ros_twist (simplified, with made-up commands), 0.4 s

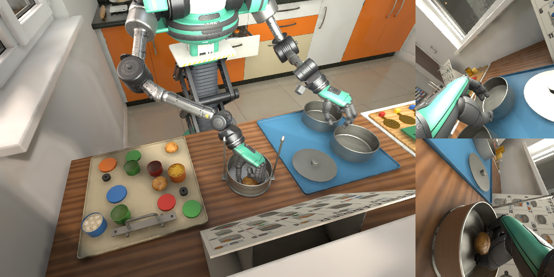R 653 -86 26, 41 -26 -87, 56 82 2, 29, tips 15 16 124, 15 76 126, 6 44 72, -10 40 64, -21 39 58. L 584 295 91, 29 16 -94, -81 -49 -33, 30, tips 15 -24 124, 24 -69 125, 6 -70 125, -10 -40 66, -21 -39 59. Base. Camera 987 -325 624, -68 22 -70, 35 94 -5

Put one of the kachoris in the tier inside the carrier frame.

right_twist: {linear: {x: 0.000, y: 0.000, z: 0.000}, angular: {x: 0.00, y: 0.00, z: 0.00}}
right_gripper: {position: 0.034}
right_thumb: {thumb_x: 0.000, thumb_y: -0.013, thumb_z: 0.000}
right_index: {index_x: 0.000, index_y: 0.011, index_z: 0.000}
right_middle: {middle_x: 0.000, middle_y: 0.000, middle_z: 0.000}
right_ring: {ring_x: 0.000, ring_y: 0.000, ring_z: 0.000}
right_little: {little_x: 0.000, little_y: 0.000, little_z: 0.000}
left_twist: {linear: {x: 0.000, y: 0.000, z: 0.000}, angular: {x: 0.00, y: 0.00, z: 0.00}}
left_gripper: {position: 0.031}
left_thumb: {thumb_x: 0.000, thumb_y: 0.000, thumb_z: 0.000}
left_index: {index_x: 0.000, index_y: 0.000, index_z: 0.000}
left_middle: {middle_x: 0.000, middle_y: 0.000, middle_z: 0.000}
left_ring: {ring_x: 0.000, ring_y: 0.000, ring_z: 0.000}
left_little: {little_x: 0.000, little_y: 0.000, little_z: 0.000}
cmd_vel: {linear: {x: 0.000, y: 0.000}, angular: {z: 0.000}}
